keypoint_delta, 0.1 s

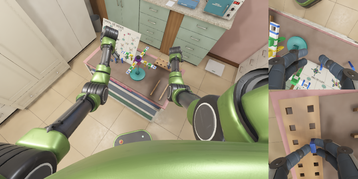R 326 819 643, 0 100 0, -54 0 -84, 8, tips 0 -13 144, 12 11 147, -12 13 146. L -152 664 568, 21 98 -2, -94 21 28, 23, tips 0 20 146, 12 -20 147, -12 -19 146. Base. Camera 934, 0 90 44, 100 0 0

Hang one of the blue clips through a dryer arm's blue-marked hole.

R500475500496500492505500505t500506498i500494498m500495498 L500500500504499499496501501t500501500i500501500m500500500 B500500500
